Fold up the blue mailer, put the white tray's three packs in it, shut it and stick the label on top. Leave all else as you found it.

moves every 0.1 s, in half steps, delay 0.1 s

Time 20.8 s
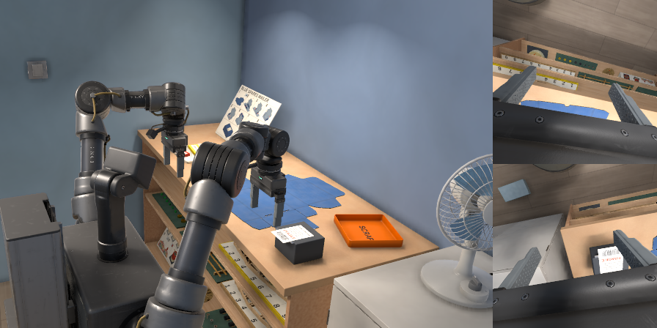C521 R526654549500600500449500586110e497592479 L450657629500600500450500586110e397592593

hold
R500498500 L500498500
R500492500e500492500 L500492500e500492500
R500484500e500484500 L500484500e500484500
R499478498e500476500 L499476498e498476501
R499472498e500470500 L499470498e498470501
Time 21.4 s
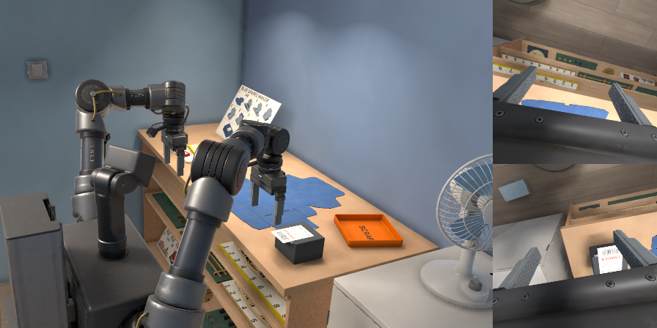C521 R526651549500600500449500586110e497589479 L450655629500600500450500586110e397589593

R500464500e500462500 L502464499e500464500
R500456500e500460500 L502458499e502458499
R500450500e498458501 L500450500e503456496
R500448500e498458501 L500446500e504454494
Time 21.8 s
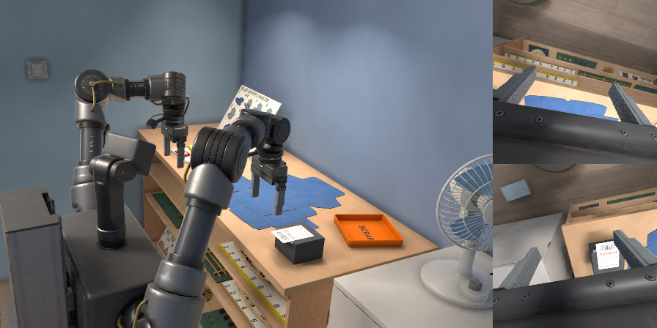C521 R525644549500600500449500586110e497583479 L450647629500600500450500586110e397583593

R499452498e498458501 L500452500e505456496
R501458497e500458500 L500458500e502458499
R502460499e500458500 L500462500e498460501
R500460500e500458500 L500460500e498460501
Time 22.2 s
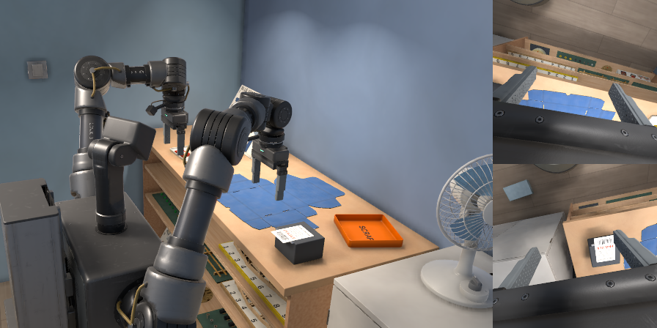C521 R525632549500600500449500586110e497571479 L450635629500600500450500586110e398570592

R500458500e500458500 L499458498e500458500
R500456500e500458500 L499456498e500458500
R500460500e500458500 L500460500e498460501
R500458500e500458500 L500458500e500458500
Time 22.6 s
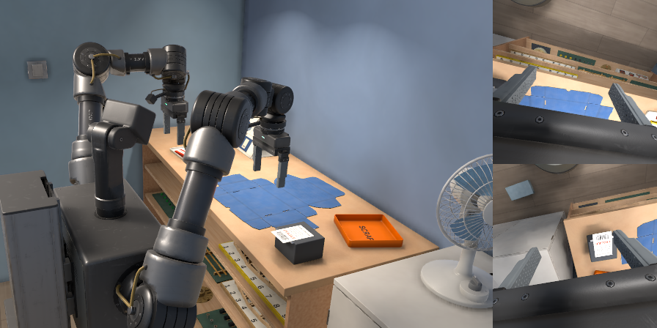C521 R526624549500600500449500586110e496565479 L450627629500600500450500586110e398564592

R500458500e500458500 L500458500e500458500
R499460498e502458499 L500460500e498460501
R499458498e500458500 L499458498e500458500
R500458500e500458500 L499458498e500458500
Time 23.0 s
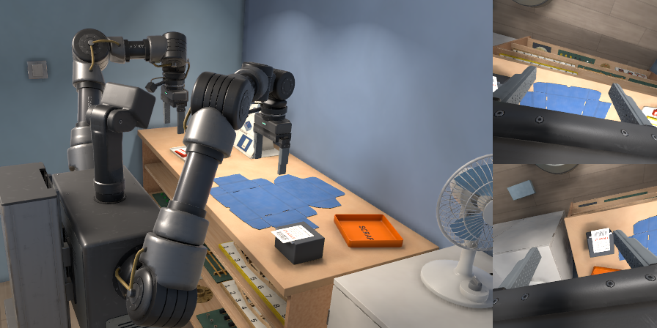C521 R525615549500600500449500586110e496555479 L450619629500600500450500586110e398554592

R500460500e500458500 L502460499e499460503
R502458499e500458500 L502458499e500458500
R502458499e500458500 L500458500e500458500
R500458500e500458500 L500456500e500458500
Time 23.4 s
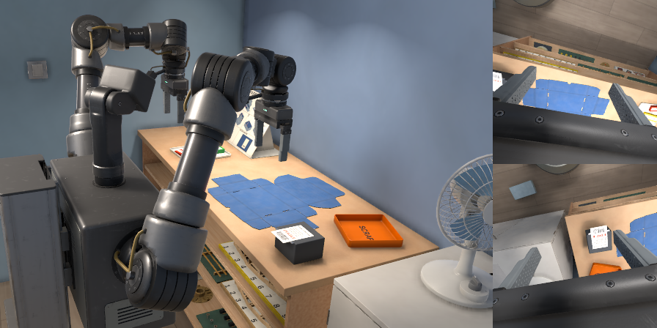C521 R526606549500600500449500586110e496546479 L450609629500600500450500586110e398545592

R499460498e500458500 L500458500e500458500
R499458498e500458500 L500458500e500458500
R500458500e500460500 L499458498e500458500
R500460500e500460500 L500460500e498460501
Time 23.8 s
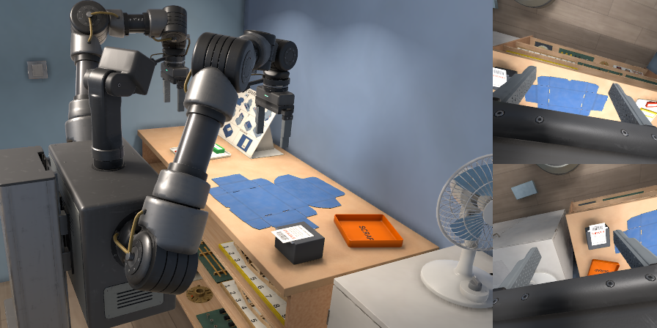C521 R525596549500600500449500586110e497535479 L450599629500600500450500586110e398534592

R500460500e500460500 L500460500e498460501
R500458500e500458500 L500458500e500458500
R500458500e500458500 L499458498e500458500
R499458498e500458500 L499458498e500458500
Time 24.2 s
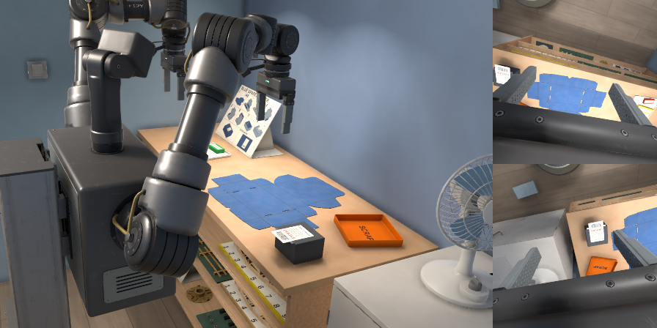C521 R525588549500600500449500586110e497528479 L450591629500600500450500586110e398527592

R499458498e500458500 L500458500e500458500
R500458500e500458500 L500458500e500458500
R502458499e500458500 L502458499e500458500
R502460499e500460500 L502460499e500460500
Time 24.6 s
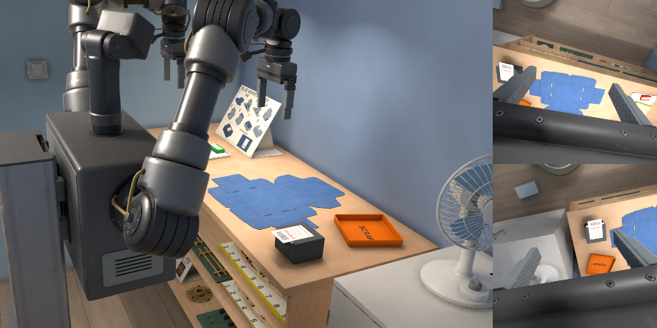C521 R525579549500600500449500586110e496519479 L450582629500600500450500586110e397518592

R500462500e502460499 L500462500e499462503
R500468500e502460499 L499468498e494464507
R500476500e504466500 L499476498e494470507
R500484500e503478501 L500484500e497480504
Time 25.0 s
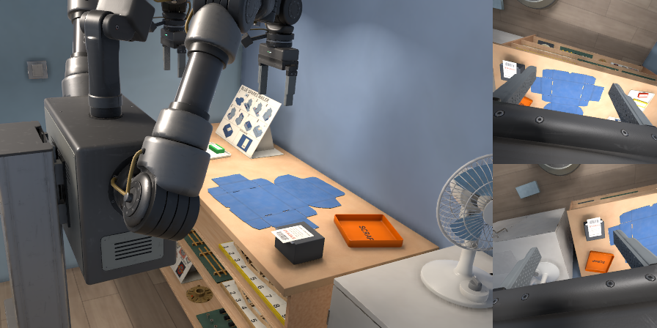C521 R526571549500600500449500586110e497510479 L450574629500600500449500586110e397510593

R499492498 L500490500e500492500
hold
hold
R500498500
